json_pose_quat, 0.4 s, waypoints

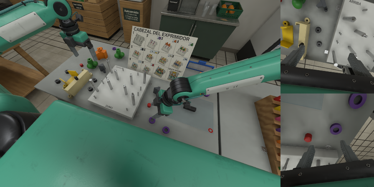R 340 20 900, -11 34 -93, -95 -32 0, 65. L 458 450 1054, -1 -1 -100, 0 -100 1, 110. Base. Camera 120 25 1388, 51 17 -84, 32 -95 0
{"right": {"position": [0.340, 0.020, 0.900], "rotation": [0.108, -0.800, 0.572, 0.148], "gripper": 0.065}, "left": {"position": [0.458, 0.450, 1.054], "rotation": [0.003, 1.000, 0.001, -0.003], "gripper": 0.110}, "base": [0.000, 0.000, 0.000]}

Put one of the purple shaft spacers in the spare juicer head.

{"right": {"position": [0.315, 0.014, 0.864], "rotation": [0.135, -0.751, 0.627, 0.156]}, "left": {"position": [0.458, 0.450, 1.055]}}
